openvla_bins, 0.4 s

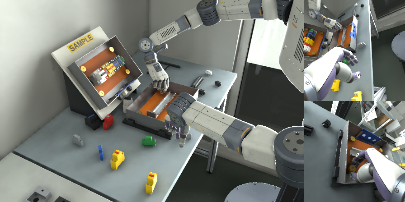R 40 -58 1437, -5 78 63, 62 51 -59, 15, tips 14 32 123, 24 63 125, 6 61 124, -10 40 62, -21 40 56. L 99 132 1012, 0 85 53, 1 53 -85, 26, tips 16 -26 124, 24 -68 125, 6 -68 125, -10 -40 66, -21 -39 59. Base. Camera 837, 0 -81 -59

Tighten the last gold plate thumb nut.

128 128 129 128 144 139 0 128 122 133 129 131 130 128 131 131 128 128 126 128 128 126 128 128 128 128 128 128 69 128 128 128 128 128 128 128 128 128 128 128 128 128 128 128 128 128 128
